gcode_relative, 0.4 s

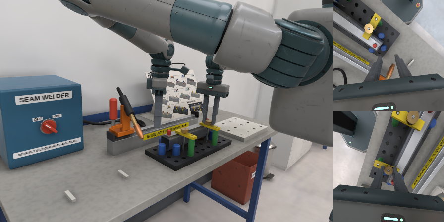R 453 -116 119, 0 0 -100, 97 25 0, 29. L 494 155 157, 0 0 -100, -70 71 0, 44. Base. Camera -98 726 444, 67 -69 -28, -71 -71 6

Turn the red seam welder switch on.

T1 G91 G1 X0.1 Y-0.1 Z-0.3 A0.0 B0.0 C1.0 S39.0
